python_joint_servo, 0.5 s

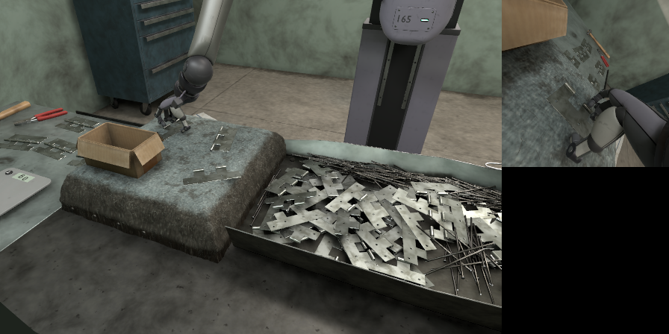R joints 118 50 -9 84 81 38 -44, 376 -544 98, 0 0 -100, -13 -99 0, 35, tips 12 6 93, 13 72 93, 5 36 62, -8 34 56. Torso joints 594. Camera 1054 -22 518, -77 -33 -55, -39 92 0
arm.servo_j([2.057, 0.868, -0.156, 1.472, 1.421, 0.658, -0.775])
arm.gripper.move(0.035)
arm.move_thumb(0.012, 0.006, 0.093)
arm.move_index(0.013, 0.072, 0.093)
arm.move_middle(0.005, 0.036, 0.062)
arm.move_ring(-0.008, 0.034, 0.056)
torso.move(0.594)

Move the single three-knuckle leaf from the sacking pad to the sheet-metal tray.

arm.servo_j([2.034, 0.868, -0.148, 1.461, 1.418, 0.656, -0.767])
arm.gripper.move(0.027)
arm.move_thumb(0.014, 0.015, 0.090)
arm.move_index(0.013, 0.071, 0.093)
arm.move_ring(-0.009, 0.034, 0.055)
